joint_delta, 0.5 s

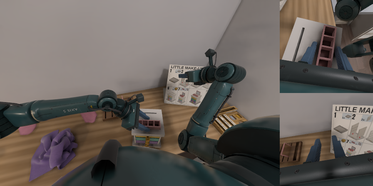R joints 24 5 32 133 25 -106 159, 464 -363 305, 84 6 -55, 7 -100 0, 29. L joints 75 23 -92 113 -90 47 -23, 304 -105 190, -21 -65 -73, -95 31 0, 48. Torso joints 456. Base. Head -15 44. Camera 109 -21 588, 69 -19 -69, -26 -97 0

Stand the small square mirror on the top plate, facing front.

L526557534531553529483500 B500500500 E501500
